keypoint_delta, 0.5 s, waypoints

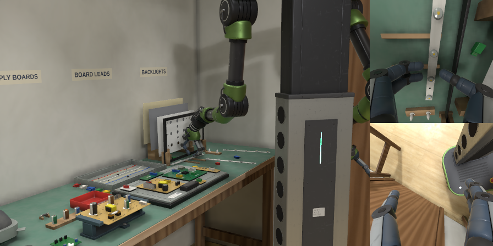R 724 503 1587, 15 93 -34, -99 16 1, 126, tips 0 -75 146, 12 74 147, -12 74 147. L 28 467 1944, -4 100 3, -78 -5 63, 27, tips 0 23 129, 12 -22 130, -12 -22 130. Base. Camera 1267, 0 15 99, 100 2 0

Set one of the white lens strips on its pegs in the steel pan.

R500500500i500500500m500500500 L500514500496499502503499497t500500501i500500500m500500500 B500500500
